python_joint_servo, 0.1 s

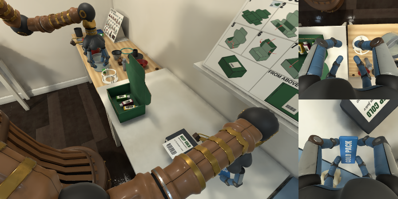R joints 56 42 -62 74 38 -94 6, 711 -482 94, 2 3 -100, 100 -6 2, 75, tips 0 -48 178, 48 2 177, 3 46 177, -47 -2 178. L joints 87 46 -103 127 47 -106 -6, 475 322 177, 0 0 -100, -71 70 0, 61, tips 0 41 179, 40 0 179, 0 -40 179, -41 0 179. Torso joints 511. Base. Camera 367 -547 651, 36 62 -70, 88 -47 3
right.servo_j([0.981, 0.734, -1.077, 1.297, 0.664, -1.649, 0.106])
right.gripper.move(0.075)
right.move_thumb(0.000, -0.048, 0.178)
right.move_index(0.048, 0.002, 0.177)
right.move_middle(0.003, 0.046, 0.177)
right.move_ring(-0.047, -0.002, 0.178)
left.servo_j([1.513, 0.805, -1.805, 2.216, 0.819, -1.857, -0.097])
left.gripper.move(0.061)
left.move_thumb(0.000, 0.041, 0.179)
left.move_index(0.040, 0.000, 0.179)
left.move_middle(0.000, -0.040, 0.179)
left.move_ring(-0.041, 0.000, 0.179)
torso.move(0.511)
base.move(0.000, 0.000, 0.000)

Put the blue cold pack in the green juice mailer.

right.servo_j([1.053, 0.657, -1.105, 1.507, 0.648, -1.753, 0.236])
right.gripper.move(0.059)
right.move_thumb(0.000, -0.037, 0.174)
right.move_index(0.033, -0.012, 0.172)
right.move_middle(-0.011, 0.033, 0.173)
right.move_ring(-0.033, 0.010, 0.172)
left.servo_j([1.512, 0.805, -1.805, 2.213, 0.818, -1.855, -0.098])
left.gripper.move(0.053)
left.move_thumb(0.000, 0.036, 0.179)
left.move_index(0.035, 0.000, 0.179)
left.move_middle(0.000, -0.035, 0.179)
left.move_ring(-0.037, 0.000, 0.179)
